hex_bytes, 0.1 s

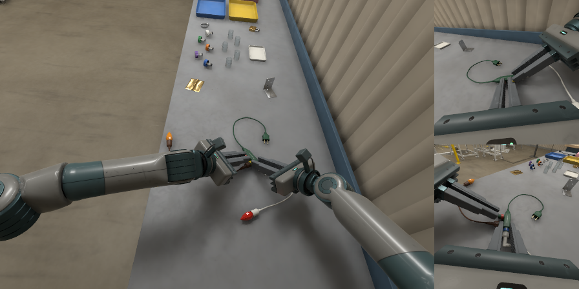R 187 602 381, -47 60 65, 83 5 55, 19. L 135 583 387, 71 52 48, 56 1 -83, 8. Camera 626, 7 80 59, 100 -8 0

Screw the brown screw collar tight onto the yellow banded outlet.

800800801800800800FFF7F38308107DA7F27C5EDC
